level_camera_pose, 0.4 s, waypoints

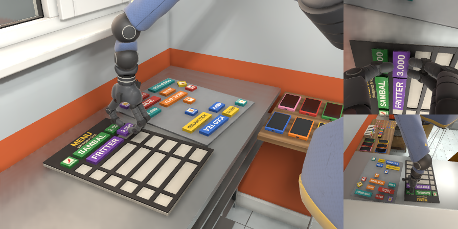R -161 626 1017, -6 100 -1, 88 5 -47, 32, tips 0 -28 159, 15 26 160, -15 26 160. Base. Camera 661, 0 49 87, 100 0 0
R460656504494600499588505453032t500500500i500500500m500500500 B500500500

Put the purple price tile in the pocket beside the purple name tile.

R460658504495600500588504453017t500506498i500495498m500495499
